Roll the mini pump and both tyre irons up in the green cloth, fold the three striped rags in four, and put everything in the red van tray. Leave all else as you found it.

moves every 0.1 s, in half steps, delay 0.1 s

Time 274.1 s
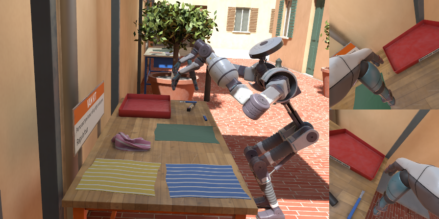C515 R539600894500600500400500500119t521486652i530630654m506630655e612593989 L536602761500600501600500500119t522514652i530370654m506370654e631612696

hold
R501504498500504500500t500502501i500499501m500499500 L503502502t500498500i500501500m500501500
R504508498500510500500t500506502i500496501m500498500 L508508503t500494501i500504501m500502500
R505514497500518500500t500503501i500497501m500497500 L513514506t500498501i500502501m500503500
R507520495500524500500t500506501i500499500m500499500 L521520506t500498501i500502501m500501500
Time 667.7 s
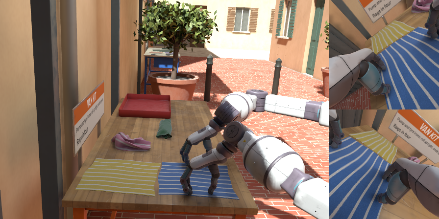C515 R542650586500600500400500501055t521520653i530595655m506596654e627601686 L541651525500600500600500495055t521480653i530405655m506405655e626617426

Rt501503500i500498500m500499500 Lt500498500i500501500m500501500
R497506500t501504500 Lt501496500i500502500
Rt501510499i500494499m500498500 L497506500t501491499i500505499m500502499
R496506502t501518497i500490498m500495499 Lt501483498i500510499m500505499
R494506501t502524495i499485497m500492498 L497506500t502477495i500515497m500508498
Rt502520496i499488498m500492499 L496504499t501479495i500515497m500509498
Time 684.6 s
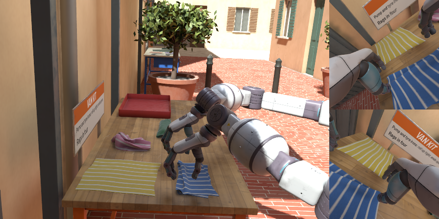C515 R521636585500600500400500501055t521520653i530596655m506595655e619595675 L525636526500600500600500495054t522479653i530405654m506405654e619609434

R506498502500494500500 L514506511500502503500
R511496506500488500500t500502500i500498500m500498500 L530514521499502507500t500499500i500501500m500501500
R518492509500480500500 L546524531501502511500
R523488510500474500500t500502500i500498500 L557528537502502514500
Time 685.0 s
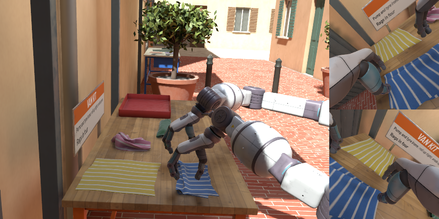C515 R523635586500600500400500492052t521522653i530594655m506594655e621596678 L531639530495600500600505494053t522479653i530405654m506405654e620612433

R526488513500472500500t500503500 L548530530500502513500t500497500e513518487
R524488511500472500500t501507499i500496499m500498499 L532528520500500513500t500494500i500503500m500501500
R524490511498472499500t500502500i500497500m500497500 L517524511t500500501i500500501
R524492511498472499500t500504500i500497500m500498500 L508524503t500502500
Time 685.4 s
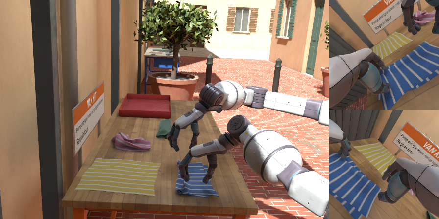C515 R529633588500600500404500471044t522527653i530590654m506592654e626596684 L539645535486599501599514494049t522475653i530407654m506406654e623616430

R523490513498472499500t500499500i500500501 L500520500500502500500i500499500
R524488511498472499500t500501500i500498500m500497500e521498525 L500518500
R520490510500478500500t500503500m500498500 L502514501
R513492506500484500500t500501500m500499500 L502510501
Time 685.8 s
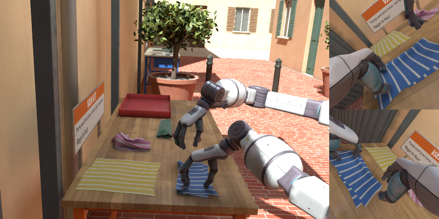C515 R534631591499600500412500453040t522528653i530589655m506589654e630596689 L539649535486599501599514493052t521478653i530406655m506406654e623619430

R506496502m500499500
hold
hold
hold
L497502498
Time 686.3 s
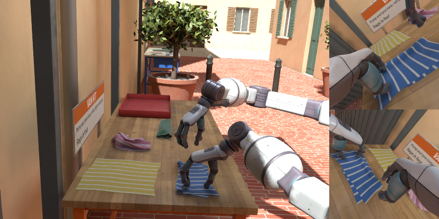C515 R535630591500600500414500450040t522528653i530588654m506588654e631597690 L539649535486599501599514493051t521478653i530406655m506406654e623619430

L495502496
L491502495
L487502494t500501501
L487502494
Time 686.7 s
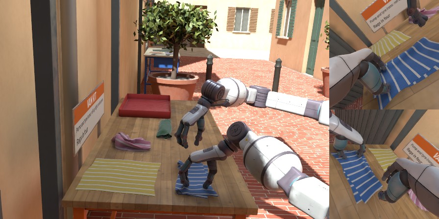C515 R535630591500600500414500450040t522528653i530588654m506588654e631597690 L537649534486599501599514493052t522479653i530406655m506406654e623619430

L488502493
L488504493t499499500e501494498
L488504493
L487504494
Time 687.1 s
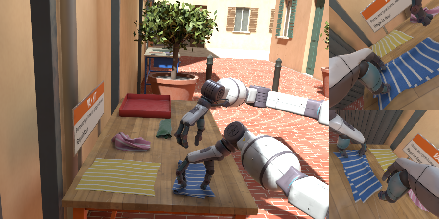C515 R535630591500600500414500450040t522528653i530588654m506588654e631596690 L535649533487599501599513493053t521479654i530406655m506406654e623618430

L487504494
L489504494
L492504497t500499499
R500500500
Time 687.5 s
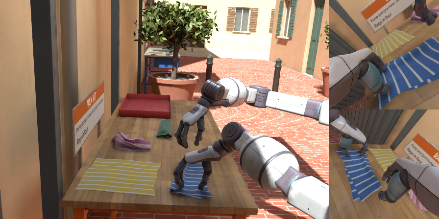C515 R535630591500600500414500450040t522528653i530588654m506588654e631596690 L532649532487599501599513493052t521479653i530406655m506406654e623618430

hold
L498502499t500499500
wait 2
R501502498500496500500 L500496500
R504502495501492498500 L500490500
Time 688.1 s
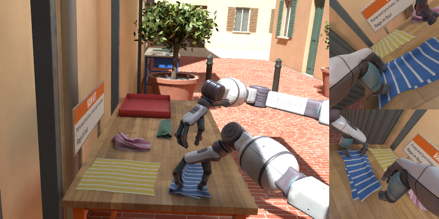C515 R535630591500600500414500449040t522528653i530588654m506588654e631596690 L532649532486599501599514493051t521478653i530406655m506406654e623618430

R507502491501488498500 L500482500
R510500487500484500500 L500474500m500499500
R510500487499482502500 L500472500498508499500i500501500m500500501
R510500487500484500500 L499474502498516496500t500499500m500501500
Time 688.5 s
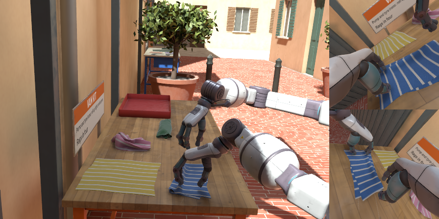C515 R537630588500600500420500439040t522528653i530588654m506588654e630597689 L532644532487599501599514491051t521478653i530406655m506406654e623616430

R510502487498484499500 L500478500498524496500t500497500i500502500m500501500
R510502487498482499500 L500480497499528494500t500499500i500501500m500501500e507484488
R510502487500482500500 L500478497499530494500t500499500i500501500e506482489
R510502487500484500500 L501476498499530494500t500494500i500504500m500503500e505482491
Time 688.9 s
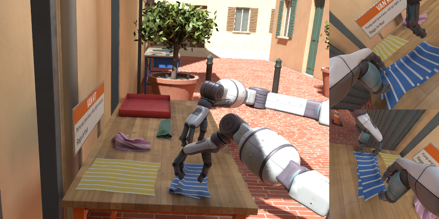C515 R539631586500600500429500430040t522528653i530588654m506588654e630599689 L532639532490600502595510471048t521476653i530408655m506407654e624612428

R510502487500484500500 L501480498498530493500t500499500i500502500m500502500
R508502486500482500500 L501482498498532493500t500496500i500503500m500502500
R508500486498482499500 L501482498499532494500t500501500i500501500
R510502487498484499500 L501482498499530494500t500498500i500502500
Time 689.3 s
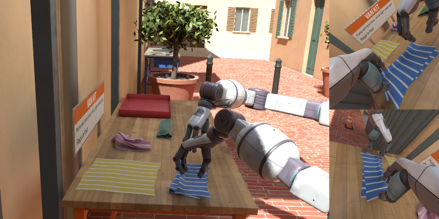C515 R541631583500600500439500421040t522528653i530588654m506588654e628600688 L533635532495600501586505449042t522473653i530411654m506409654e624610428

R510502487500484500500e493498492 L502482497498530493500t500494499i500504499m500502499
R510502487501484498500 L504482498498528493500t500501500i500499500m500500501
R507500491500486500500 L501488498498522496500t500498500i500501500m500501500
R505502494500490500500 L501494498500516497500t500503501i500499501
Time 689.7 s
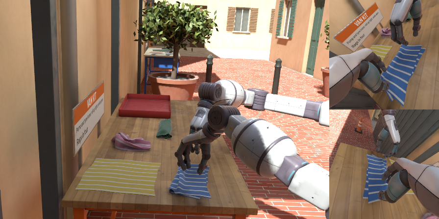C515 R543631580500600500449500414040t522528653i530588654m506588654e627600686 L534631531499600500574501432039t522471653i530412654m506410655e623608429

R502502497 L500498500500510497500m500502500
Li500499500m500501500
hold
hold
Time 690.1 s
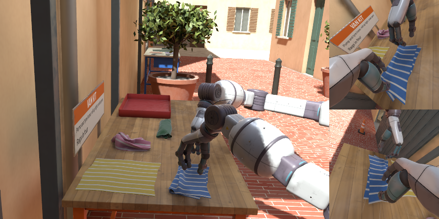C515 R543631580500600500450500413040t522528653i530588654m506588654e627601686 L534631531500600500571500429040t521473654i530412655m506412654e623609429

R500500503500506500500 L504502495500494500500
R499502507500514500500 L506504492500488500500t500499500
R498504509500522500500 L509508489500482500500
R497506510500528500500 L511510486500478500500e515498481
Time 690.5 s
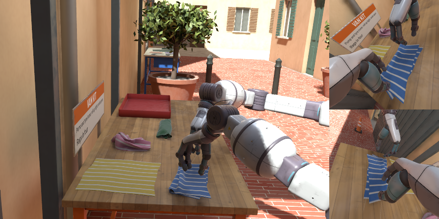C515 R543632581500600500442500419040t522528653i530588654m506588654e628600687 L535632530500600500576500435040t522472654i530412655m506412654e624609428

R497508510500530500500 L511514486499476502500e515496481
R500508510499530502500 L511514486499476502500i500501500m500501500e514498483
R499510512499530502500i500499500m500499500 L510514487500476500500e511500486
R497512510500530500500e507490508 L510514490500476500500
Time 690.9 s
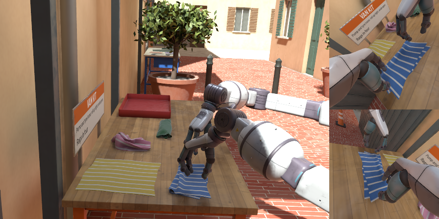C515 R543634583500600499425499434039t522528653i530588654m506588654e631600690 L537635527500600500587500450039t522472654i530412654m506412654e627608424

R497512508500532500500 L509514489500478500500
R499512507502532501500t500501500 L509514489500478500500t500499500
R499514507502530501500t500503500i500498500m500499500 L507514491500476500500
R499516504500530500500t500501500i500499500 L506516492499476502500
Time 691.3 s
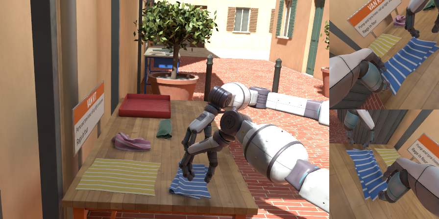C515 R542637585500600500411499454037t522529653i530587654m506587654e631598691 L539638524500600501594500467038t522471654i530413654m506413654e628609422

R498518506500530500500 L505516494499476502500
R499518504502530501500 L504518495500476500500i500501500m500501500
R499518504502530501500e493496492 L505518497500476500500
R500518503500530500500 L504518498500478500500
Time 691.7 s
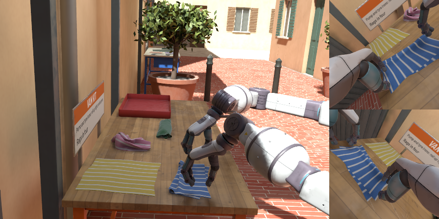C515 R542641586499600500403499476036t522529653i530586654m506586654e630599690 L540642523499600500599501485037t522471654i530413654m506413654e628611423

R500518503500530500500 L501516498500480500500
R499522502502530501500 L501518498499482502500
R498520499502522501500 L500520500e498500503
R501520498500514500500 L500520500498498499500
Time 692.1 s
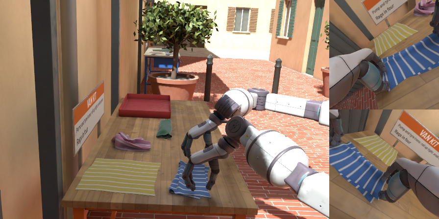C515 R542645587499600500400499497036t522529653i530586654m506586654e628600687 L540646523499600500600501497037t522471654i530414654m506414654e627612424

R502522501 L501518498
R500526500 L500520500
R500524500 L500518500
R500516500e500500500 L500512500
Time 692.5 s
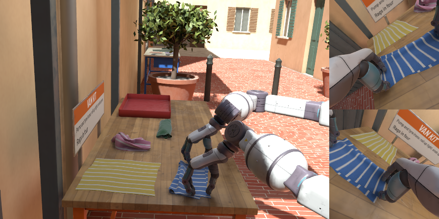C515 R542650587499600500400499499036t522529653i530586654m506586654e628603687 L540650523499600500600501497037t522471654i530414654m506414654e628614424

R500508500 L500506500
Rt500501500
hold
hold
R497508500t500503500i500498500m500497500 L497504500t500497500i500503500m500503500
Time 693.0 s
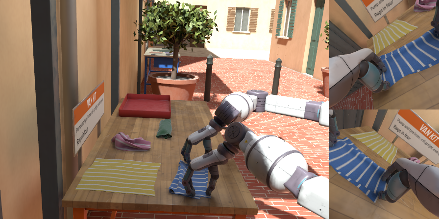C515 R542650586499600500400499499036t521530653i530586654m506586654e628602687 L541650523499600500600501497037t522470653i530414654m506414654e628614424

Rt500507499i500496500m500498500 L496504499t500493498i500504499m500502499
R494508501t501517497i500490498m500495499 L494504501t501483496i500510498m500505499
R494508501t502526493i500484496m500492498 L494504501t502475493i500515496m500507498
R494508501t502522493i499485495m500492497 L494504501t502479493i499514496m500507498
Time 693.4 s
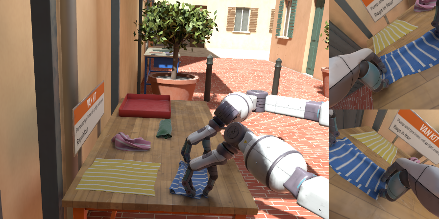C515 R541650586499600500400499499012t522546650i530576653m506580653e628602686 L540651523499600500600501497012t523454650i530424652m506419653e627614424

R496504502t502514495i499489497m500493498 L494502501t501486495i499510497m500506498
R496504502t501508497i500491498m500495499 L494500501t501492498m500505500
R494504501t501509497 L496500499t501492498i500507499m500504500
R494504501t501510497i500490497m500496500 L494500501t501491497i500509498m500504500
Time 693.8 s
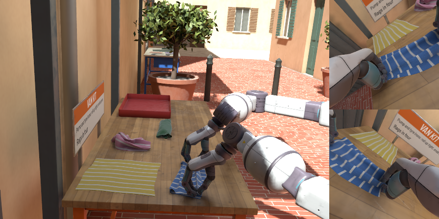C515 R540651586499600500400499499000t523552648i530572652m506574651e627603686 L539651523499600500600501497000t523446648i529427652m506426652e627614425

Rt501512496i499489496m500496499 L494502501t501490496i500511497m500504499
R497504500m500496499 Lt501490497
Rt500510497i500490497m500497500 Lt500491497i500509497m500502500
Rt500508497 Lt500493499i500508498
Rt500507498i500491498 Lt500496499i500507498m500500501
Rt500507498 Lt500495499i500508498m500501500
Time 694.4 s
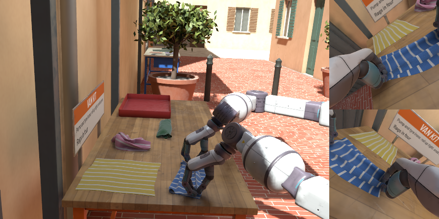C515 R539650587499600500400499499000t523552649i530572653m506571652e627602686 L538651523499600500600501497000t523446649i530428653m506429652e627614425

R497506500501500498500t500508498 Lm500502500
Rt501512496i500489496m501497499 L497504500t500492497i500509497m500503499
Rt501515494i500487495m501496499 Lt501487495i500513496m500504499
Rt501516494i500486495m500496499 L497504500
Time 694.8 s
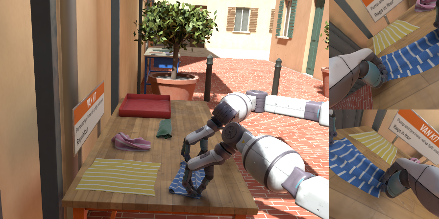C515 R539650587499600500400499500000t523552650i530571653m506569652e627602686 L538651523499600500600501497000t523447650i530429654m506431652e627614425

Rm500496499 Lt501485494i499514495m500504498
R497506500t501516494i499485495 L497504500t501483493i499515494m501504498
Rt501517493m500496498
R497508500i499484494
Rt501518493m500496499 Lm500504499
hold
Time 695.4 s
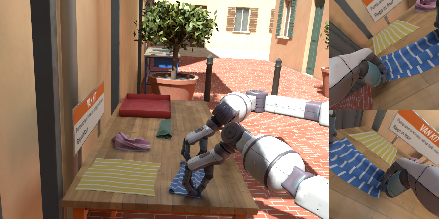C515 R539650587499600500400499499000t523552651i530571654m506567652e627602686 L538651523499600500600501497000t523447650i530429654m506433652e627614425

hold
Ri499484494 Lt501482493
Rt501519493i499483494
Rm500496498 Li499516494m500504498
Rt501519492
Rt501520492i500482493m501495498
R497506500 L496502499
R497502500 L496498499m500505498
R498496499m500495498 L497494500
